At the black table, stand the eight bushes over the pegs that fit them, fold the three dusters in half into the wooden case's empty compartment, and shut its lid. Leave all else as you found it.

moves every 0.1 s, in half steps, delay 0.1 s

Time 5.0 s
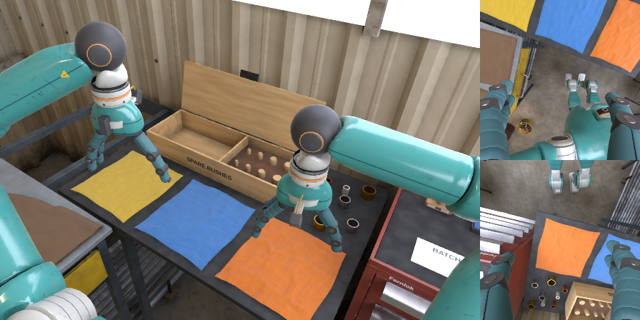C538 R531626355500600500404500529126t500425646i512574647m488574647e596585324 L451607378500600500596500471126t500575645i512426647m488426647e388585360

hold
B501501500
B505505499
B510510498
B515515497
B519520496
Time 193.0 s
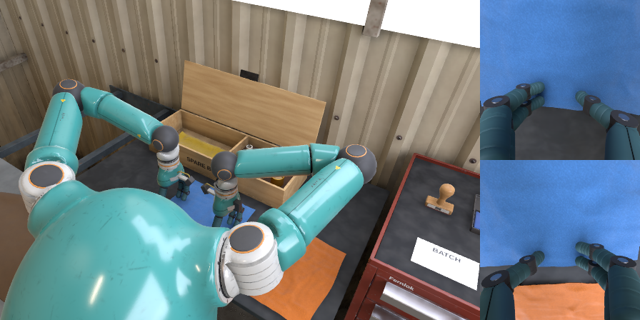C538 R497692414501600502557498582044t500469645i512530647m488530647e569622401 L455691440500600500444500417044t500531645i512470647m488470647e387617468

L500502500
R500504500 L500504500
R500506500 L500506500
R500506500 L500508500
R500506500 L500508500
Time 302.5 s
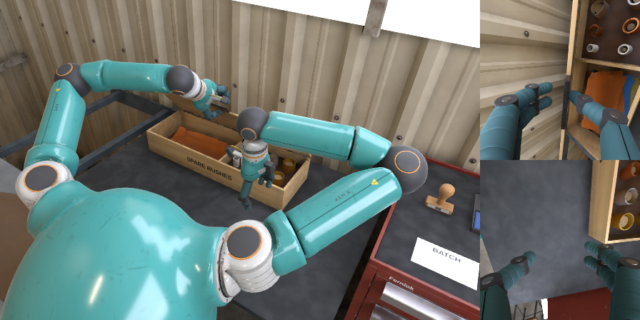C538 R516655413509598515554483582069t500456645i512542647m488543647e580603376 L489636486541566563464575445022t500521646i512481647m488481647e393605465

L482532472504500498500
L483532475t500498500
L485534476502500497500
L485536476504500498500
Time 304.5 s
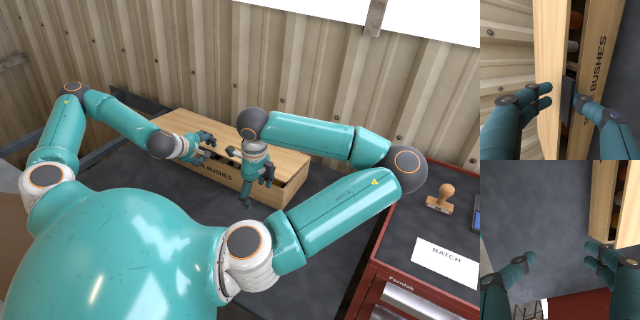C538 R516655413509598515554483582069t500456645i512542647m488543647e579603376 L480665472545557569469582452021t500520646i512481647m488481647e390620468

hold
L500502500
L498504499
L498508499
L499510497
L499512497t500499499
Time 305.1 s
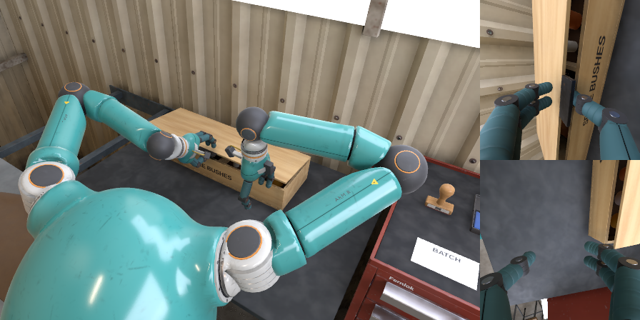C538 R517655413509598515554483582069t500456645i512542647m488543647e579603376 L480666472545557569469582452021t500520646i512481647m488481647e390621469

L498512499
L498512499
L499510497
L499508497
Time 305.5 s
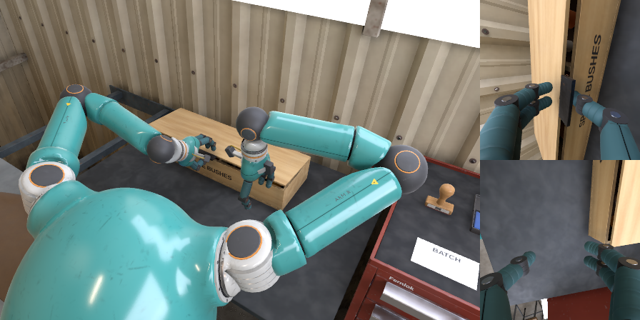C538 R517655413509598515554483582069t500456645i512542647m488543647e579603376 L479668471545557569469582452021t500520645i512481647m488481647e390622469

L500508500
L500508500
L500508500
L498506499t500500501
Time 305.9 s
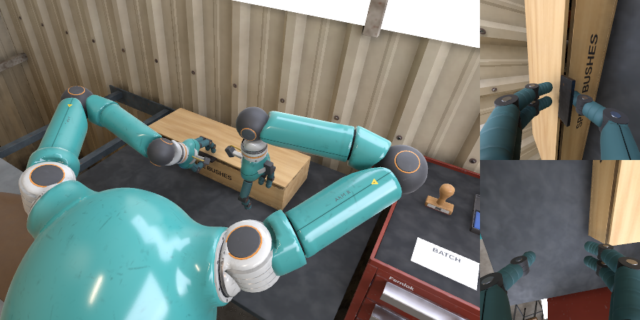C538 R517655413509598515554483582069t500456645i512542647m488543647e579603376 L479670471545557569469582452021t500520645i512481647m488481647e390624469

L500504500
L500504500
L500506500
Lt500498499
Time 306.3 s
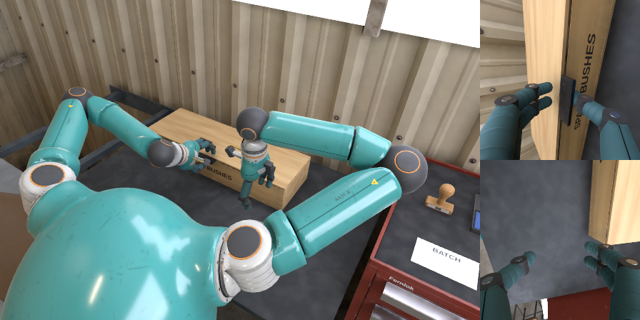C538 R517655413509598515554483582069t500456645i512542647m488543647e579603376 L479671471545557569469582452023t500521646i512481647m488481647e390625469

L500504500
L500504500
L500504500
L500504500
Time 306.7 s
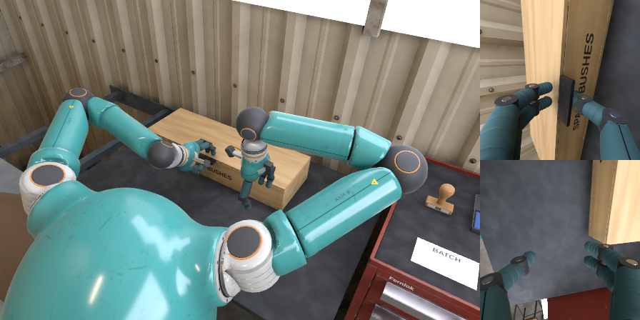C538 R517655413509598515554483582069t500456645i512542647m488543647e579603376 L479672471545557569469582452021t500520645i512481647m488481647e391625469

hold
Lt500501500
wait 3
L499500497499500502500t500506500i500494500m500494500
L498500496t500514500i500486500m500486500
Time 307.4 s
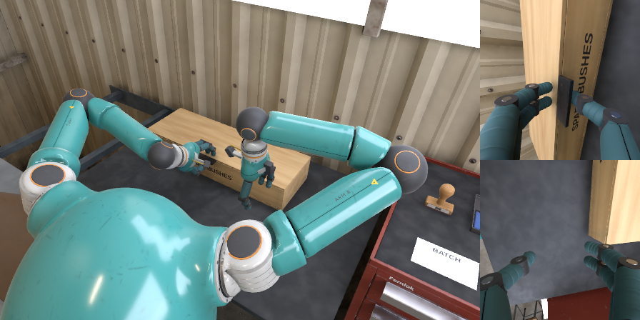C538 R517655413509598515554483582069t500456645i512542647m488543647e579603376 L479673471545557569469582452022t500520645i512481647m488481647e391625469

L494500494496500502500t500521500i500478500m500478500
L491500492495500504500t500519500i500480500m500480500
L490498489493500503500
L488496485492500505500
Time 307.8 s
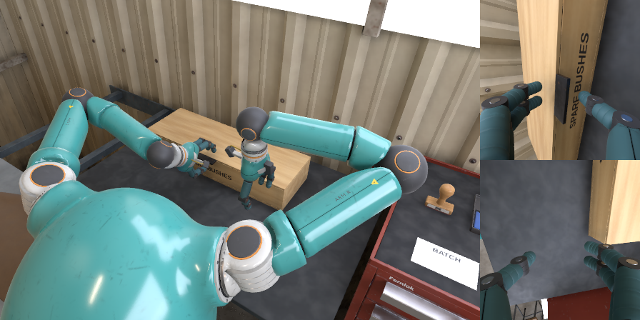C538 R516655413509598515554483582069t500456645i512542647m488543647e579603376 L478673469544560567467580450063t500540646i512461647m488461647e390624469

L484492485490500508500
L479490484487500508500
L475488484483500511500
L470484483481500511500e473460487
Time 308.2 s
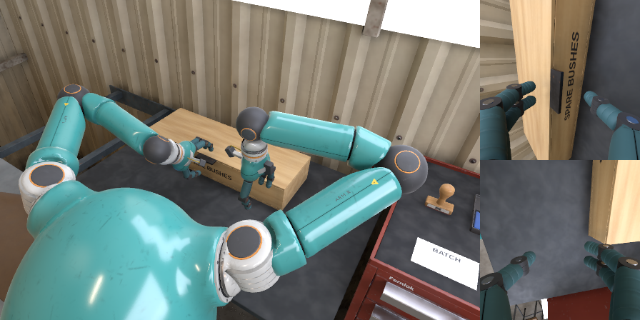C538 R517655413509598515554483582069t500456645i512542647m488543647e579603376 L474672466540567562463574443070t500544645i512457647m488457647e387620468

L465478484480500513500e465458484
L463472483476500515500
L461466487475500517500
L458466487472500518500
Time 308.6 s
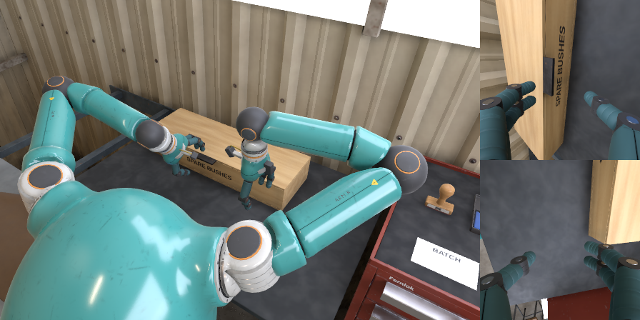C538 R516655413509598515554483582069t500456645i512542647m488543647e579603376 L466667462533580550456560433070t500544645i512457647m488457647e379611464

L457464489471500519500
L457462489471500519500
L462466489475500517500
L468474491477500514500
